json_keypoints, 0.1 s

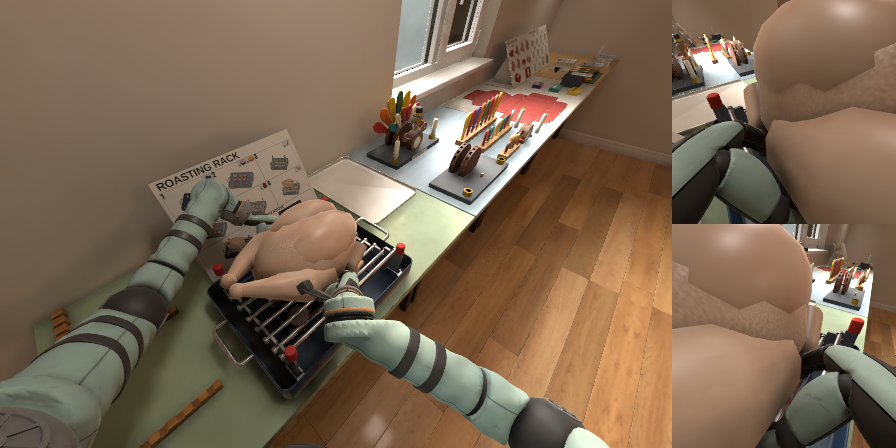R 454 144 109, 18 57 -80, 93 -37 -5, 66, tips 24 1 104, 20 80 106, 7 80 105. L 540 306 112, -38 -45 -81, -81 58 7, 68, tips 21 -1 104, 16 -81 105, 3 -81 104. Base. Head 16 37. Camera 144 29 626, 69 22 -69, 27 -96 -3
{"right": {"points": [431.8, 75.2, 205.0, 414.0, 159.8, 111.2, 493.8, 127.6, 106.6], "thumb": [24.4, 1.4, 103.7], "index": [19.8, 80.3, 105.7], "middle": [7.1, 80.1, 104.9]}, "left": {"points": [586.5, 359.5, 208.7, 504.9, 331.4, 114.5, 575.9, 280.7, 108.7], "thumb": [20.8, -0.6, 103.9], "index": [15.5, -80.5, 105.1], "middle": [3.5, -81.0, 104.2]}, "base": [0.0, 0.0, 0.000], "head": [0.276, 0.643]}

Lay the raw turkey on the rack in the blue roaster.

{"right": {"points": [431.9, 74.8, 211.1, 415.9, 158.5, 116.6, 494.5, 127.6, 113.7], "thumb": [33.8, 2.1, 102.5], "index": [25.2, 70.2, 106.7], "middle": [8.5, 88.3, 103.4]}, "left": {"points": [586.3, 352.1, 215.4, 505.8, 325.0, 119.6, 577.3, 272.1, 115.9], "thumb": [28.9, 0.4, 103.2], "index": [24.0, -78.0, 105.4], "middle": [4.1, -83.1, 104.3]}, "base": [-0.1, 0.1, 0.000]}
